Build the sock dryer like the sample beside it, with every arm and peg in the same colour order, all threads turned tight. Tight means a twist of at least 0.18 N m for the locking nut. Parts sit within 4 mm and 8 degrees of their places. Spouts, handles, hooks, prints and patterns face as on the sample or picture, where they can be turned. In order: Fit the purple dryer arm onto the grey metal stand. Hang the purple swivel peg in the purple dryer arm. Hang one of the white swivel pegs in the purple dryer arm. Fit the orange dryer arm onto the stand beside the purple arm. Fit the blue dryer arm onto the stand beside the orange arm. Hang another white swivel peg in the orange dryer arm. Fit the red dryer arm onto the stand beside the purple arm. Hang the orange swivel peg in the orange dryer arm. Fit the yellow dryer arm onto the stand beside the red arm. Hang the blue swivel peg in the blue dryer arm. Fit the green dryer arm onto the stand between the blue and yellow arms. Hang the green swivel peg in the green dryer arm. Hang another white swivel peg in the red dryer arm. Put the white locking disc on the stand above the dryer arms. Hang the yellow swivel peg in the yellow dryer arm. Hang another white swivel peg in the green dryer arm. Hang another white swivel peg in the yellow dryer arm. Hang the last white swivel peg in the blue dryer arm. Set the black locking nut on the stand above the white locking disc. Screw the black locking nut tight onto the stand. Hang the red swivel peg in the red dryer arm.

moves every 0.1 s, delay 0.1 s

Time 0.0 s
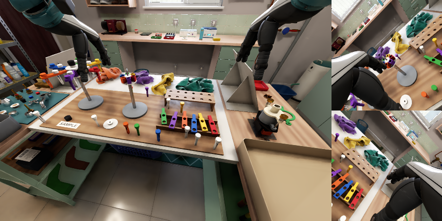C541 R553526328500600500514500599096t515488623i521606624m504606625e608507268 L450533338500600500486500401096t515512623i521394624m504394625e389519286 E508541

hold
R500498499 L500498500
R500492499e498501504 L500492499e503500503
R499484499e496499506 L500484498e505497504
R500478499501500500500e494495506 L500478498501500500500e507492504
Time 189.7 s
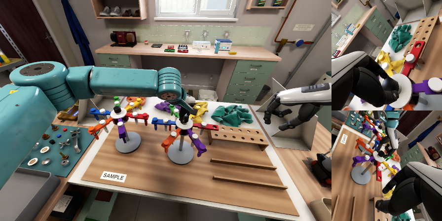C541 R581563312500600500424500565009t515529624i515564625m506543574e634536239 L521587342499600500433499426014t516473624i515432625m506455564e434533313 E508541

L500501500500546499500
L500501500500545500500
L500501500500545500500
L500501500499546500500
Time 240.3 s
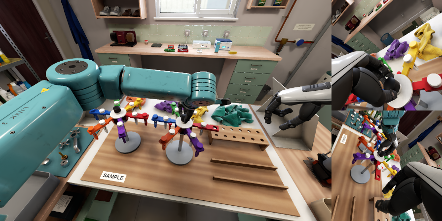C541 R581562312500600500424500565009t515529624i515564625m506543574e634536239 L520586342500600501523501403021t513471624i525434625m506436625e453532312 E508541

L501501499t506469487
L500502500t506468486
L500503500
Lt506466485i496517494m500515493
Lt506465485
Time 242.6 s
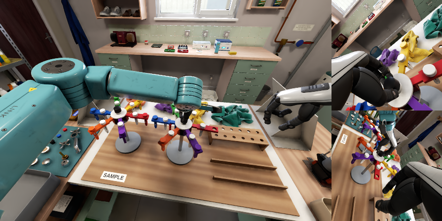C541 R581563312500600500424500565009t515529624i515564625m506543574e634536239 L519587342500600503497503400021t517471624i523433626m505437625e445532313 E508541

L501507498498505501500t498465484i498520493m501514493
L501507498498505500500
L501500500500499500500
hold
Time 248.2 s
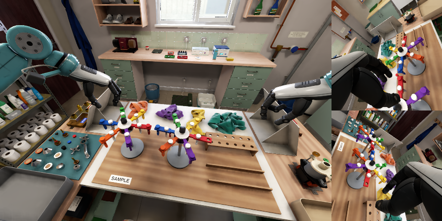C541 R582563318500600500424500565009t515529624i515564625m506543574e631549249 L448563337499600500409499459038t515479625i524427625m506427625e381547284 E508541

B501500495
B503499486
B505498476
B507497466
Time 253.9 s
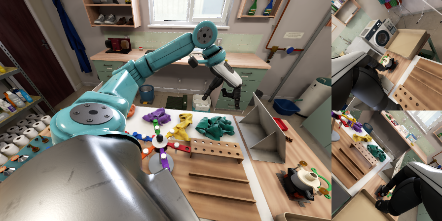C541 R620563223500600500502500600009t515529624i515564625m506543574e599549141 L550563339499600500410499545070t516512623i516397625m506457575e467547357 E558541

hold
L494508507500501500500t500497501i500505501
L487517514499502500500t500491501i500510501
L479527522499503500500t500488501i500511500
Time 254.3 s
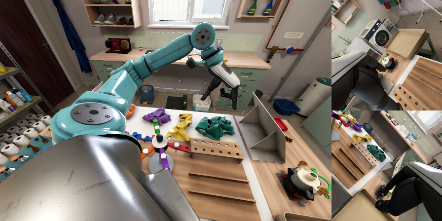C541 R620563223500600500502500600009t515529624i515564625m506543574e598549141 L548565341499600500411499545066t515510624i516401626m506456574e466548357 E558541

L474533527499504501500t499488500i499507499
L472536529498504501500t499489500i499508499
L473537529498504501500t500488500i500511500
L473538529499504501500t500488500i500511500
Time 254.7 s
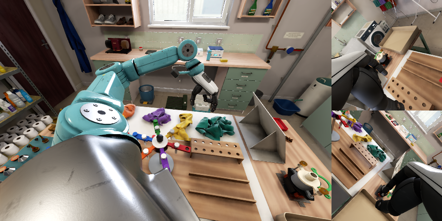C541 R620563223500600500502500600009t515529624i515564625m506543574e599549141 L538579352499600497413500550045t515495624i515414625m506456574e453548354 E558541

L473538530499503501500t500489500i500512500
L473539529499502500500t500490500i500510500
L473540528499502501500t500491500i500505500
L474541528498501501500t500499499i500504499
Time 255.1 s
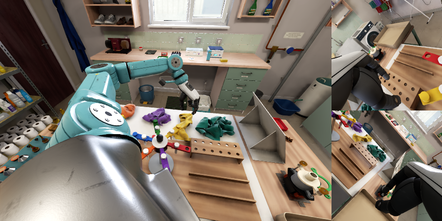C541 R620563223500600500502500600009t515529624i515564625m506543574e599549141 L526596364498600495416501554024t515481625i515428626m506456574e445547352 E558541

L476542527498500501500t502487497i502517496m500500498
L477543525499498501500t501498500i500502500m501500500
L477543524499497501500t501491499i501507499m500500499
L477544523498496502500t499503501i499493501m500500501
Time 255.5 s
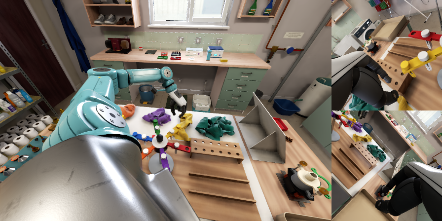C541 R620563223500600500502500600009t515529624i515564625m506543574e599549141 L516614375497600492415501553013t516474623i516436624m507456574e444551352 E558541

L477546520498494502500i499495501
L475547516498493502500i499494501
L471545511498493502500e505517497
L467541502497494503500e500511496
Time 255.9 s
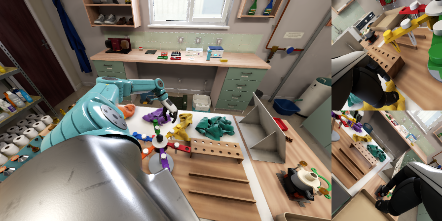C541 R620563223500600500502500600009t515529624i515564625m506543574e599549141 L505634383495599488411501545017t515475624i515431625m506456574e448559351 E558541

L463537495497495503500
L460531487497496502500
L461525482497498502500
L469519483
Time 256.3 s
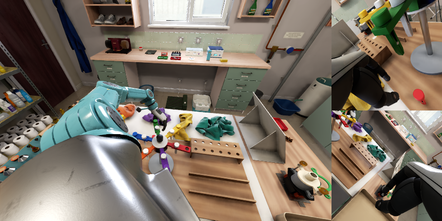C541 R620563223500600500502500600009t515529624i515564625m506543574e599549141 L489648379493598483408500539017t515476624i515430625m506456574e445563349 E558541

L480514488498500501500
L491508494
hold
hold
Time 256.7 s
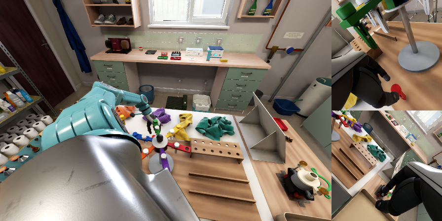C541 R620563223500600500502500600009t515529624i515564625m506543574e599549141 L481654375492598481408500539017t515476624i515430625m506456574e442563347 E558541

hold
L500506499
L501512498
L501513498
L500511499
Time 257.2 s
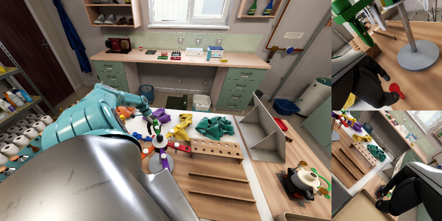C541 R620563223500600500502500600009t515529624i515564625m506543574e599549141 L481656374492598480408500539017t515476624i515430625m506456574e443566347 E558541

L499507499
L500504499
hold
hold
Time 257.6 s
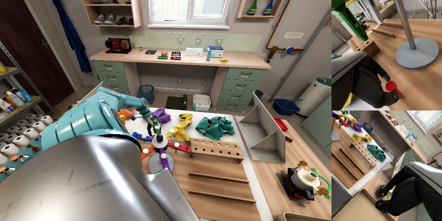C541 R620563223500600500502500600009t515529624i515564625m506543574e599549141 L481659374492598480408500539017t515476624i515430625m506456574e444568346 E558541

Lt500498500i500502500
Lt500492500i500508500
Lt500497500i500504500
Lt500495499i500504499m500500498
Lt500494499i500505499m500500497
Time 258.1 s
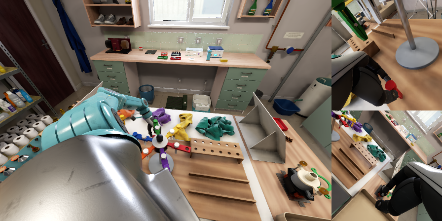C541 R620563223500600500502500600009t515529624i515564625m506543574e599549141 L481659374492598481408500539010t515471624i515435625m506456574e444569346 E558541

Lm500500497
L500498501m500500497
L501490501i501505499m500500497
L505481501500502500500t501495499i501506499m500500497
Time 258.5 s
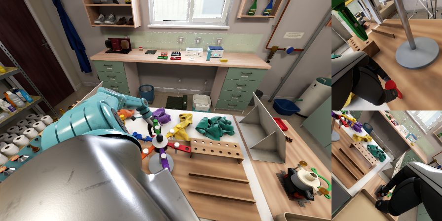C541 R620563223500600500502500600009t515529624i515564625m506543574e599549141 L481659374492598481408500539008t515470624i515436625m506456571e444568346 E558541

L518475503500507499500m500500497
L533472505500511498500m500500497
L542472506500514499500
L545472505500515499500
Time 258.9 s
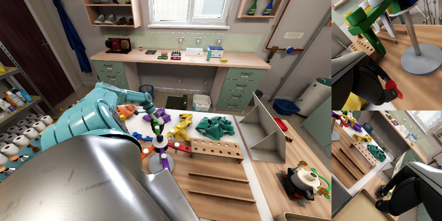C541 R621563223500600500502500600009t515529624i515564625m506543574e599549141 L489649376492598481412501547008t515470624i515437626m507456567e445564348 E558541

L546472503501514499500
L545472501501513500500e533499508
L545472498500511500500e533496507
L545472495500509501500
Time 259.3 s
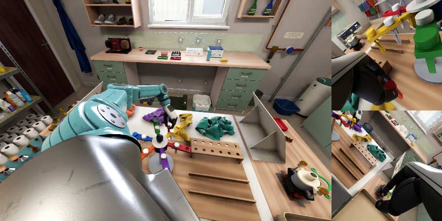C541 R620563223500600500502500600009t515529624i515564625m506543574e599549141 L508638377489598484423501564008t515470624i515437626m507456566e458565351 E558541

L543471489501507501500
L540470482502505501500
L534469474502505501500
L527469468501506501500
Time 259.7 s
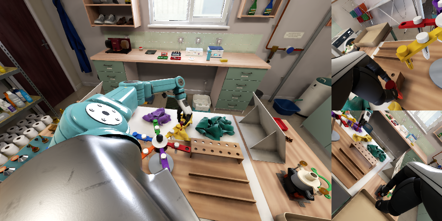C541 R620563223500600500502500600009t515529624i515564625m506543574e599549141 L526625373486598487431499572008t515470624i515437626m507456566e468563353 E558541

L517470462500508501500
L508471458500510501500
L500472456499513501500
L494474454498516501500
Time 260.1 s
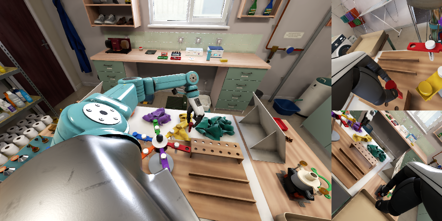C541 R620563223500600500502500600009t515529624i515564625m506543574e599549141 L534612357482598491440496580008t515470624i515437626m507456566e467560354 E558541

L489477454497517500500
L486480456497517500500e494493501
L485484461497517501500e496494501
L486488466497515501500
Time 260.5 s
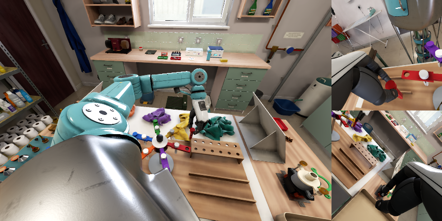C541 R620563223500600500502500600009t515529624i515564625m506543574e599549141 L530602338480598494461498592008t515470624i515437626m507456566e464557355 E558541

L489496475497511500500t500494499
L492501484498507500500
L496502492
L499501497499501500500
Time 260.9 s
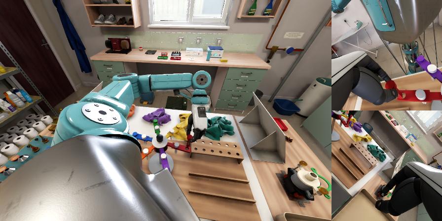C541 R620563223500600500502500600009t515529624i515564625m506543574e599549141 L525599327479598495477500597008t515470624i515437626m507456566e463557355 E558541

hold
hold
L501501501499499501500
L501503501498498502500
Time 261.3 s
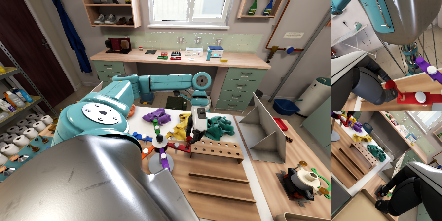C541 R620563223500600500502500600009t515529624i515564625m506543574e599549141 L525600326479598494478501598008t515470624i515437626m507456566e463557355 E558541

L501506501
L500509501
L500513500
L500517500
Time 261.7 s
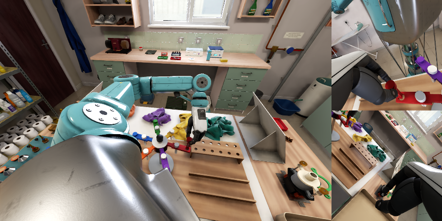C541 R620563223500600500502500600009t515529624i515564625m506543574e599549141 L525602326477597492476502597008t515470624i515437626m507456566e464558354 E558541

L500520500
L499520500
L499517500
L500513500
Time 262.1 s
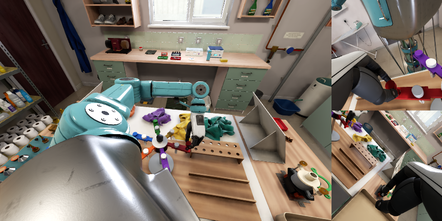C541 R620563223500600500502500600009t515529624i515564625m506543574e599549141 L525610326477597492476502597008t515470624i515437626m507456566e464561354 E558541

L500510500
L500509500
L500507500
L500505500t500496499i501504499
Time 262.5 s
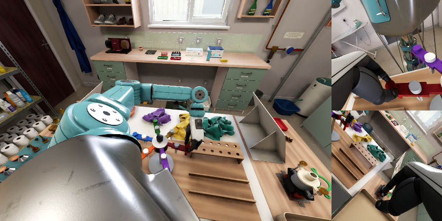C541 R620563223500600500502500600009t515529624i515564625m506543574e599549141 L525615326477597492476502597008t515470624i515437626m507456566e464563353 E558541

Lt500499500i500501500
Lt500501500i500499500
Lt500501500i500498500
Lt500502500i500497500
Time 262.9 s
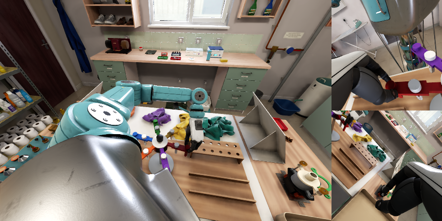C541 R620563223500600500502500600009t515529624i515564625m506543574e599549141 L525616326477597492476502597009t515471625i516437626m507456566e464563353 E558541

Lt500502500i499497500
Lt500505500i499495500m500500501
Li500496500m500499503
Lm500499504
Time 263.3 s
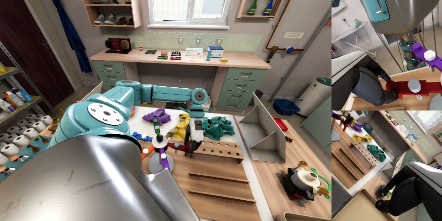C541 R620563223500600500502500600009t515529624i515564625m506543574e599549141 L525616326477597492476502597014t515474625i515433626m507456566e464563353 E558541

Lm500499504
L500498500m500500502
L501491501m500500502
L503483501m500500502
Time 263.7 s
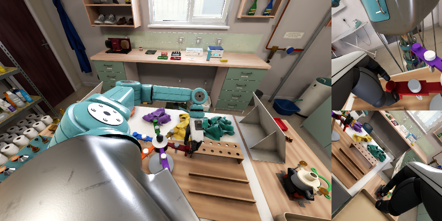C541 R620563223500600500502500600009t515529624i515564625m506543574e599549141 L525616326477597492476502597019t515476625i515430626m507455570e464563353 E558541

L506474503500498499500
L509469505501496499500m500500502
L517468511503491498500
L526470516504487496500m500501501
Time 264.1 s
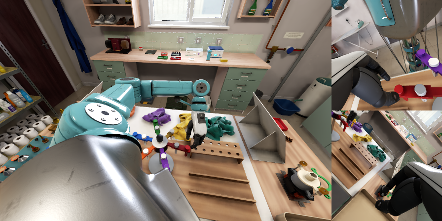C541 R620563223500600500502500600009t515529624i515564625m506543574e599549141 L527606328478597492474502596019t515476625i515430626m507455573e465560354 E558541

L531472518505486495500e512490503
L532474517504487495500m500501501e514490503
L526479513503489496500
L518486508502492497500
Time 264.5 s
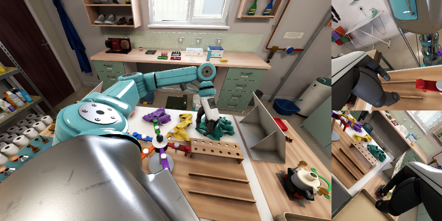C541 R620563223500600500502500600009t515529624i515564625m506543574e599549141 L540593335486599495456498590018t515476625i515430626m507456574e470556355 E558541

L509492504
hold
hold
hold
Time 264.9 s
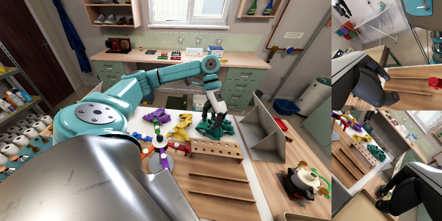C541 R620563223500600500502500600009t515529624i515564625m506543574e599549141 L545589337489599496449498586018t515476625i515430626m507457574e472555355 E558541

L500501500500499500500
hold
hold
hold
hold
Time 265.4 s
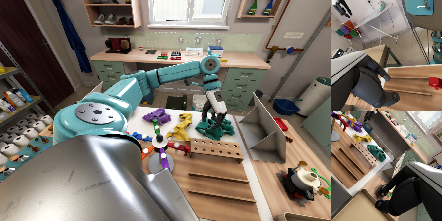C541 R620563223500600500502500600009t515529624i515564625m506543574e599549141 L545589337489599496449498586018t515476625i515430626m507457574e472555355 E558541

hold
hold
hold
hold
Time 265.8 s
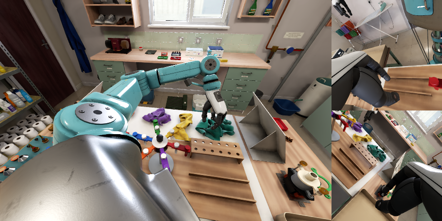C541 R620563223500600500502500600009t515529624i515564625m506543574e599549141 L545590337489599496449498586018t515476625i515430626m507457574e472555355 E558541

hold
hold
hold
hold
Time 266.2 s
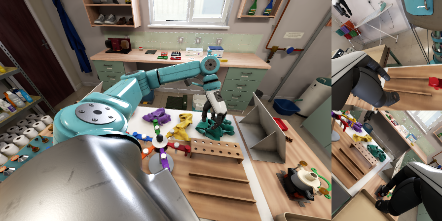C541 R620563223500600500502500600009t515529624i515564625m506543574e599549141 L545590337489599496449498586018t515476625i515430626m507457574e472555355 E558541

done
